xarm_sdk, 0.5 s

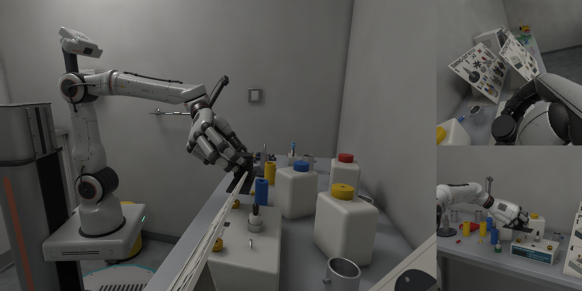R 567 -291 1055, 68 -37 -64, -47 -88 1, 42, tips 21 33 176, 33 97 178, 9 97 178, -14 60 80, -31 60 72. Base. Camera 488 -845 1224, 4 97 -23, 100 -4 0
arm.set_servo_cartesian([567.2, -290.9, 1055.3, 179.3, -50.3, -27.7])
arm.set_gripper_position(263)
arm.move_thumb(21.1, 33.2, 176.5)
arm.move_index(33.3, 96.6, 177.9)
arm.move_middle(9.0, 96.6, 177.5)
arm.move_ring(-14.0, 60.1, 79.7)
arm.move_little(-31.0, 59.5, 72.5)
base.move(0.0, 0.0, 0.0)

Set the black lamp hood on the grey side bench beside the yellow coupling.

arm.set_servo_cartesian([557.8, -178.8, 1032.8, 179.8, -50.0, -27.7])
arm.set_gripper_position(171)
arm.move_thumb(23.4, 58.2, 170.4)
arm.move_index(31.8, 84.7, 175.1)
arm.move_middle(8.2, 84.2, 173.5)
arm.move_ring(-14.2, 60.4, 79.3)
arm.move_little(-30.5, 59.5, 72.5)
base.move(-0.2, 0.1, 0.0)
